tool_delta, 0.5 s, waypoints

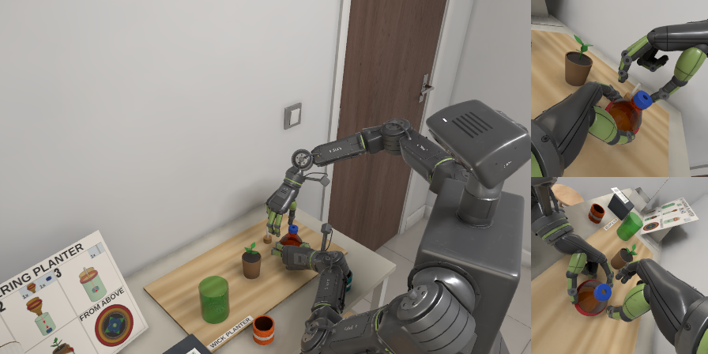R 67 872 1133, 0 100 0, -66 0 -75, 57, tips 15 11 124, 24 82 125, 6 82 126, -10 41 66, -21 40 59. L 95 936 1114, -3 46 89, 100 -2 5, 69, tips 17 -6 125, 23 -87 125, 6 -93 125, -10 -43 55, -22 -42 51. Base. Camera 982, 1 52 85, 100 -1 0

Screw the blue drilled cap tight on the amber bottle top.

R508496500499500500501t500500500i500500500m500500500r500500500l500500499 L500500500500500500502t500502500i500498500m500498500r500500500l501501501 B500500500
